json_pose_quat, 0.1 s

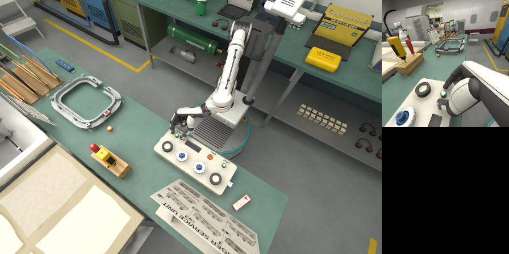R 576 -17 70, 64 1 -77, 1 -100 0, 20, tips 22 38 176, 22 96 178, 9 63 93, -14 58 83, -31 59 75. Base. Camera 902 294 926, -41 -28 -87, -58 81 1
{"arm": {"position": [0.576, -0.017, 0.070], "rotation": [0.001, -0.940, -0.005, -0.342], "gripper": 0.020, "thumb": [0.022, 0.038, 0.176], "index": [0.022, 0.096, 0.178], "middle": [0.009, 0.063, 0.093], "ring": [-0.014, 0.058, 0.083], "little": [-0.031, 0.059, 0.075]}, "base": [0.000, 0.000, 0.000]}

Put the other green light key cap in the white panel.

{"arm": {"gripper": 0.029, "thumb": [0.021, 0.030, 0.176], "index": [0.022, 0.098, 0.177], "middle": [0.008, 0.062, 0.103], "ring": [-0.014, 0.057, 0.088], "little": [-0.030, 0.056, 0.082]}}
